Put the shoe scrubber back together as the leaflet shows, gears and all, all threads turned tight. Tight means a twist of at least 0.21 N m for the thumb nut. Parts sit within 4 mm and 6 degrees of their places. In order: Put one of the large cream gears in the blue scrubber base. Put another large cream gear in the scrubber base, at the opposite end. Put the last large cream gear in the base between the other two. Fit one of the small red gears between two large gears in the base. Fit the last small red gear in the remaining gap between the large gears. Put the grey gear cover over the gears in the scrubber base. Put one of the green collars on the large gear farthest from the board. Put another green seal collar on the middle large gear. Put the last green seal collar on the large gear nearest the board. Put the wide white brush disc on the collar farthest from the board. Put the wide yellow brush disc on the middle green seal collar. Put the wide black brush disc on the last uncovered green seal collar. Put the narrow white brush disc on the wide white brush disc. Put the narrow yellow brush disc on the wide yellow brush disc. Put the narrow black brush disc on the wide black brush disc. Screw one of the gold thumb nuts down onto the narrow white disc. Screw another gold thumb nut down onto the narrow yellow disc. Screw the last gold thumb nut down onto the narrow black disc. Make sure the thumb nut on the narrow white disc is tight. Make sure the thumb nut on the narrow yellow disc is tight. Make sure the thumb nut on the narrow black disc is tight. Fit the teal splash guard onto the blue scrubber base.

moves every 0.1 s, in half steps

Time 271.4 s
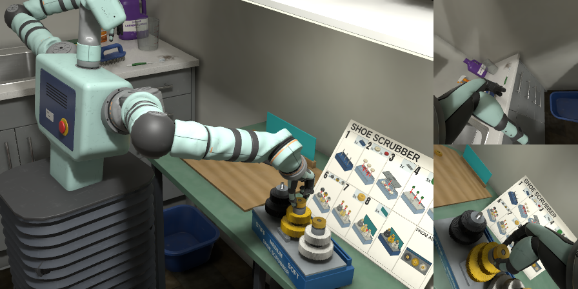C527 R559673517499600500581501558014t511521604i513558605m506537559e475610479 L413630731500600500480500402081t513510603i518411604m503410605e338606694

R498498500500562500500t505520494i503480493m500500497e498444518
R498496502500562498500t505522493i503477492
R498496502500558498500t506525491i503475490m500500497e509468516
R498496502500536500500t508525491
Rm500500498
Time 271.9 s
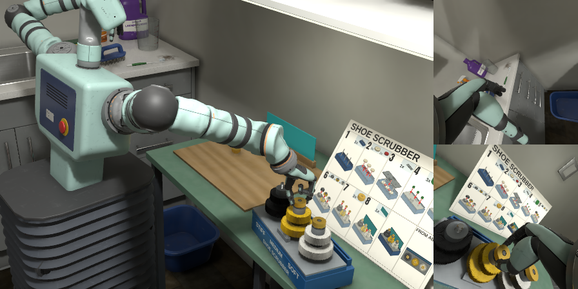C527 R559673517500600500599500513013t508522604i513557605m506537555e476599483 L413631731500600500480500402081t513510603i518411604m503410605e338607694

Rt510525491m500501498
hold
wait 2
Rt511525491i503476491
R496494499
hold
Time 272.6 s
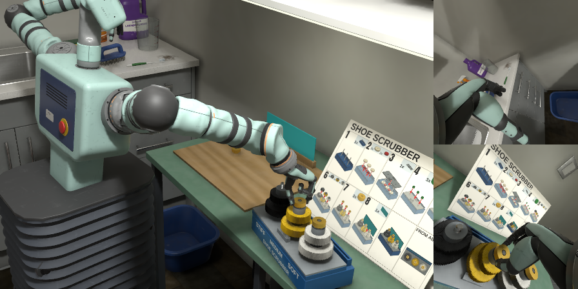C527 R559673517500600500599500511013t509522604i513557605m506538553e476599483 L413630731500600500480500402081t513510603i518411604m503410605e338607694

hold
Rt505513497i501487497
Rt499500500i500499500
Rt499499500i500501500
R498496500500496500500t500498500i500501500
R497496495500468500500t500498500i500501500
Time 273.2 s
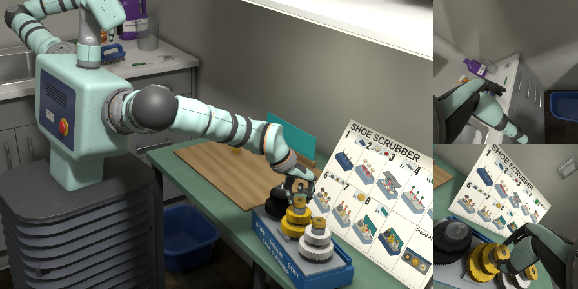C527 R559673517499600500599501512016t508520604i513560605m506538553e476599483 L413631731500600500480500402081t513510603i518411604m503410605e338607694

R498498491498438500500t500497500i500502500
R500498492500422500500t502493500i500506500m500499503e497558477
R501496496500418500500t503494500i500506499m500498506e507574477
R500496500502416498500t503496500m500498506
R500498502502418500500i500500499m500500506
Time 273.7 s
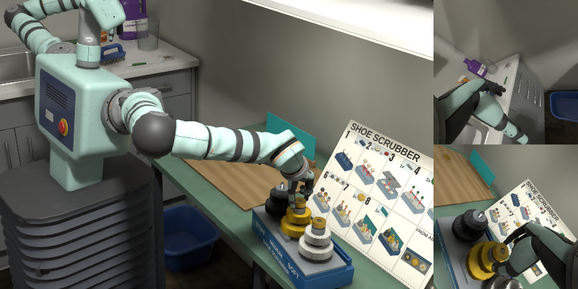C527 R559673516500600500568500574025t511514604i513567605m506536558e477613478 L413630731500600500480500402081t513510603i518411604m503410605e338607694

R500496502500446500500t502500500i500498500
Rm499501503
R496496499500498500500
hold
R496496499t500502500i500498500m500500501
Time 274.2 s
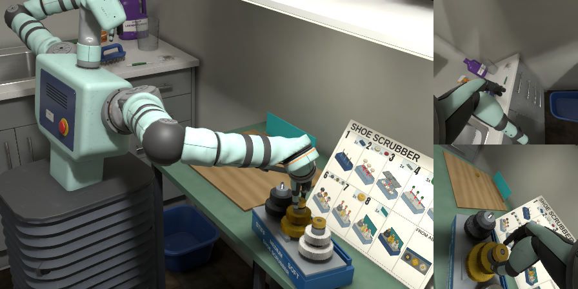C527 R559673516500600500548500588025t513514604i513565605m505537562e480616479 L413630731500600500480500402081t513510603i518411604m503410605e338607694

R496498501t500504500i500496500
R494500501
Rt500504500i500496500
R496496499t500504500i500496500
hold
Rt500503500i500501500
